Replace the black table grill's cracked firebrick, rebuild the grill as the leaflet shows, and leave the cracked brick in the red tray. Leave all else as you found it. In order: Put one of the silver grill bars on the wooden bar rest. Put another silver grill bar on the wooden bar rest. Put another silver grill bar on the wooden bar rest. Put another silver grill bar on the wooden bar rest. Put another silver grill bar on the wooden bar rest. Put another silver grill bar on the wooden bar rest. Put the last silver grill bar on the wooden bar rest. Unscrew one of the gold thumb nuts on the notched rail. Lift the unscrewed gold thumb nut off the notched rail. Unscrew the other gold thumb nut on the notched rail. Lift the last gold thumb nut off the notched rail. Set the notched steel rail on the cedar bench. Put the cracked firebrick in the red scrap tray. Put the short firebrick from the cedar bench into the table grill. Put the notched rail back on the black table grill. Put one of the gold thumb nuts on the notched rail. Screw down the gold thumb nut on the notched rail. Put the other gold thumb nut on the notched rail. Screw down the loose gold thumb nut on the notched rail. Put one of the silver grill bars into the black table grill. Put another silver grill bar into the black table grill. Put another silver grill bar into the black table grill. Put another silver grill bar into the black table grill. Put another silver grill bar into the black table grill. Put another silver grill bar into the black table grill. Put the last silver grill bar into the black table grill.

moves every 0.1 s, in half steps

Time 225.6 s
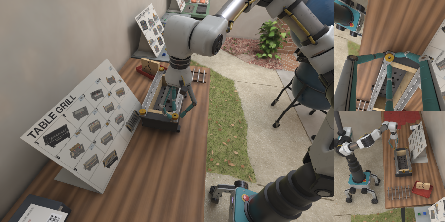C545 R511612361501600500408501539036t500476699i521512700m479513700e582519416

R501498496500356500500e488546528
R501498496500356500500
R501498498498356499500e491542524
R501500498500356500500
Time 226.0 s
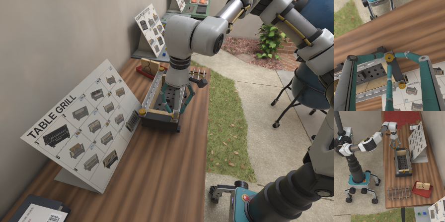C545 R511612361501600500415500447036t500476699i521512700m479513700e580527420

R501498498500356500500e490540518
R503498497500356500500
R501498496500356500500e492540516
R501498496500356500500e492534512
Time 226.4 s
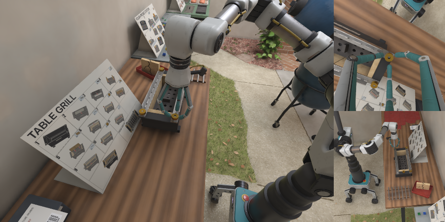C545 R511612362501600500483500401036t500476699i521512700m479513700e579533423

R501498498500356500500
R501498496500356500500e495534513
R501498496500356500500
R501498498500354500500e495530509
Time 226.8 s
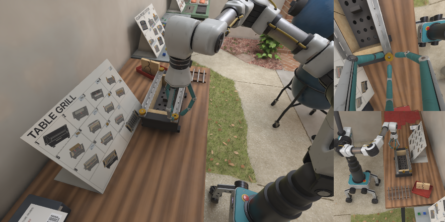C545 R511612361501600500562499422036t500476699i521512700m479513700e577539425

R501498498500354500500
R503498499499356502500
R503502497498356499500e493534508
R501508496500356500500
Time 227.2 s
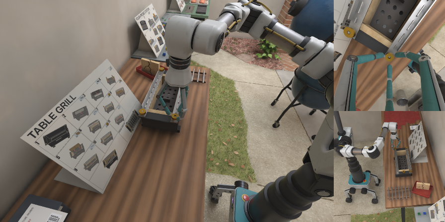C545 R511612362500600500600500495036t500476699i521512700m479513700e576544426

R501514496500376500500e494528504
R501522496500414500500
R501518498500452500500
hold
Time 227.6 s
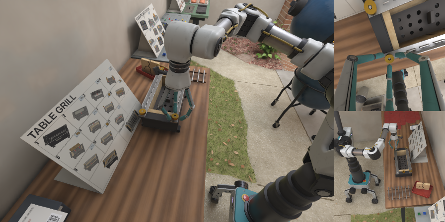C545 R511616362501600500586499551036t500476699i521512700m479513700e575548427

R501502496
hold
hold
R501500498500502500500t500503500i497498500m503498500
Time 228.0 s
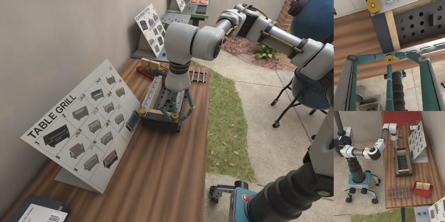C545 R511616361501600500584500553036t500476699i521512700m479513700e575549427

R501498498500504500500t500505500i496497500m505497500
R501498498500508500500t500505500i496497500m505497500
R503498497500512500500t500505500i495498500m505497500
R503498497500520500500t500505500i495498500m505497500
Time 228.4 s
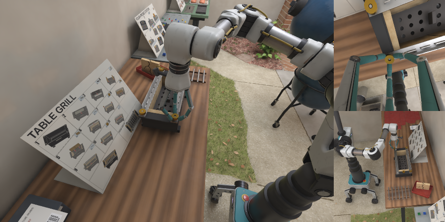C545 R511616361501600500587500549024t500482700i517509700m484510700e575549427

R501498496500532500500t500501500i499500500m502499499
R501498498500566500500t500510497i486493495m513492495e503488499
R501498498502600501500t500520492i474486488m525484488
R503498499502626501500t500528488i465481482m533480483
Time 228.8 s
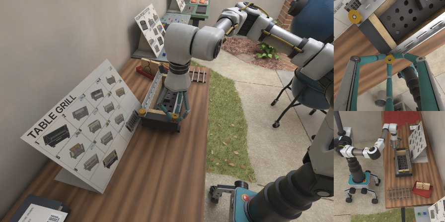C545 R511616361501600499600499510020t500484699i515509699m486508699e575547427

R503498499502636501500t500526489e505478498
R503496499500640500500i466480483
R503496497500640500500m533483484e506474496
R503496497500640500500
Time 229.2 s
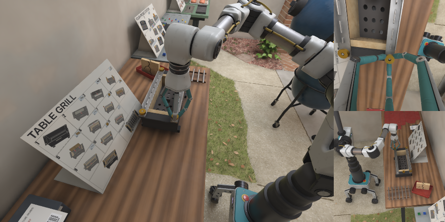C545 R510616362500600499576499435020t500484698i515508699m486507699e576543426

R503496497501640498500e505470491
R503496497501640498500
R504496495503640499500e506468489
R506496496502640501500
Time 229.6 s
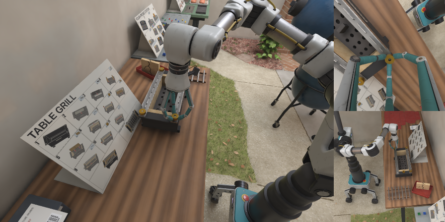C545 R510617362501600500504500400020t500484698i515508699m486508699e577538425

R504496495502640501500e508468490
R504496495500640500500
R504496495500640500500e505466485
R504496495500640500500
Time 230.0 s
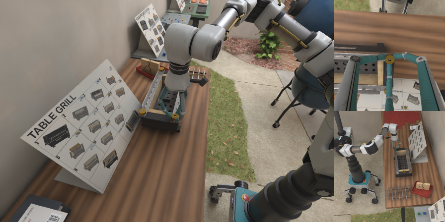C545 R511617362500600500429500429020t500484698i515509699m486508699e579533423

R502496494500640500500e508464484
R502496494500640500500i467479483m534484484
R502496494500640500500e508460477
R502496494500640500500
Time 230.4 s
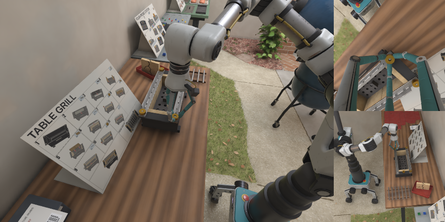C545 R511617362500600500400500503020t500484698i516508699m487509699e580526420

R500496494500640500500e508460473
R500496494500640500500
R500496494500640500500e509458469
R500496494500640500500
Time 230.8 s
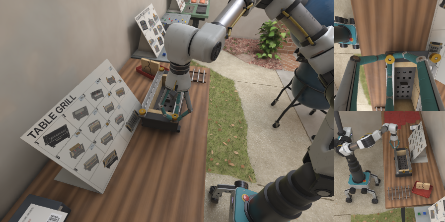C545 R511617362500600500427501568020t500484698i516508699m487509699e582519415

R499496496500640500500e508456460
R499496496500640500500t500524491i466481483m533482484
R499496496500640500500e510456455
R499496496500640500500
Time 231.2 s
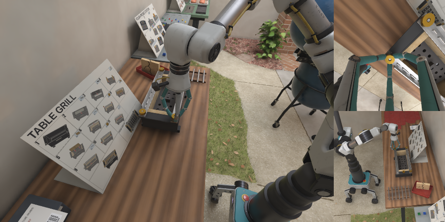C545 R511617361501600499500501600020t500485698i516508699m487509699e583511408

R499496497502632501500e510460448
R499496497502594501500
R501496498500550500500
R501496498500518500500
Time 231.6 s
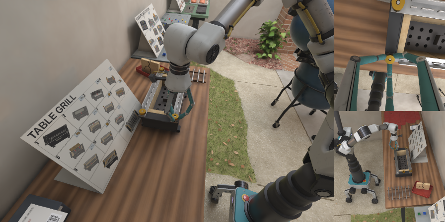C545 R511617361500600500558500582020t500485698i516508699m487509699e585506401

hold
hold
hold
R501496498500502500500t500512496i482490493m517491493
R501496498500504500500t500501500i500500501m500500501
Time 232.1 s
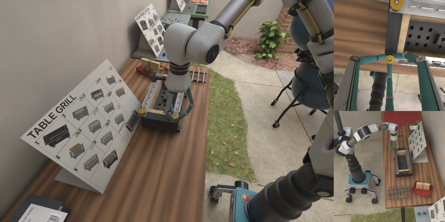C545 R511617361501600500559500581020t500484698i516508699m487509699e585506401

R501492498t500499500i501500500m499500500
R501490498t500499500i501501500m499500500
R501484498500494500500t500499499i501501499m499500499
R503480499500482500500t500498499i502501499m499501499
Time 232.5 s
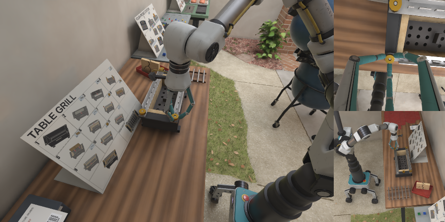C545 R511615361501600500559500581025t500482698i518510699m484510700e585506401

R503480499500444500500t500494500i504502500m495503499e499514525
R503482499500404500500t500495501m495503500e494528540
R501488496500376500500e489540549
R501494496500364500500t500499501e488548553
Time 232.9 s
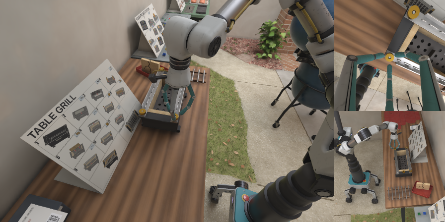C545 R511613362501600500518500598035t500476699i521512699m479513699e585509406

R501498496500360500500i500501500
R501498498500360500500e486552546
R501498498500360500500e488548540
R501498498498358499500
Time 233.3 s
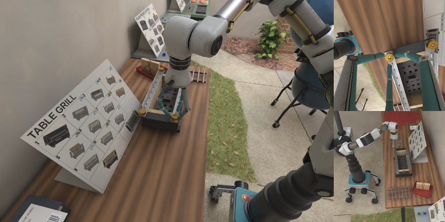C545 R511612362501600500440500580036t500476699i521512699m479513699e583517414

R501498496498358499500e488548534
R501498498498358499500
R501498498499360502500e491542526
R503498499499360502500
